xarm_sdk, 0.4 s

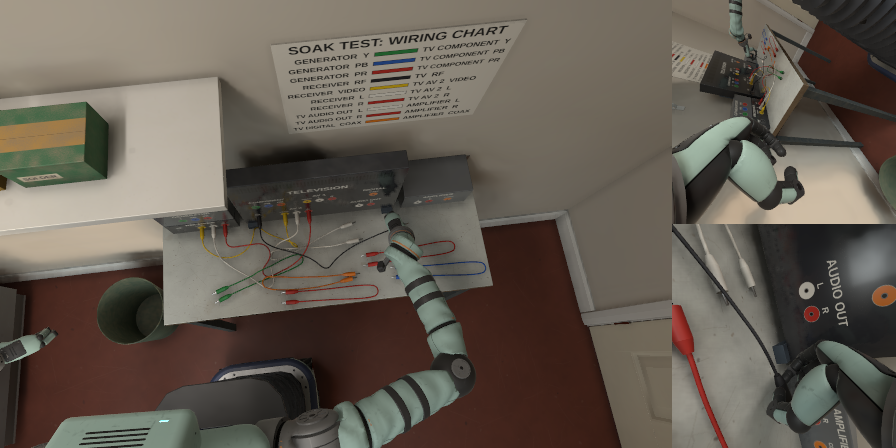R 541 -503 30, 11 -39 -91, 96 28 0, 2, tips 14 28 90, 15 49 91, 5 37 54. L 346 400 125, 39 12 -91, -30 95 0, 8, tips 15 -24 91, 15 -54 92, 6 -36 62. Base. Camera 228 -286 1218, 28 -3 -96, -12 -99 0
right.set_servo_cartesian([541.3, -503.1, 30.1, -179.7, 24.0, 106.2])
right.set_gripper_position(23)
right.move_thumb(14.4, 28.2, 89.7)
right.move_index(15.3, 48.7, 91.0)
right.move_middle(5.3, 37.4, 54.0)
left.set_servo_cartesian([346.3, 400.4, 124.8, -180.0, 24.0, -162.6])
left.set_gripper_position(90)
left.move_thumb(14.8, -24.1, 90.6)
left.move_index(14.5, -54.3, 91.7)
left.move_middle(5.5, -36.1, 61.9)
base.move(0.0, 0.0, 0.0)

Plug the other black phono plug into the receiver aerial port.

right.set_servo_cartesian([542.1, -485.1, 60.6, -179.7, 24.0, 113.7])
right.set_gripper_position(0)
right.move_thumb(14.7, 31.2, 88.3)
right.move_index(15.4, 45.4, 89.4)
right.move_middle(5.3, 37.5, 54.0)
left.set_servo_cartesian([346.0, 400.4, 124.9, -179.9, 24.0, -162.6])
left.set_gripper_position(91)
left.move_thumb(14.6, -24.6, 91.0)
left.move_index(14.5, -53.5, 91.7)
left.move_middle(5.5, -36.2, 61.5)
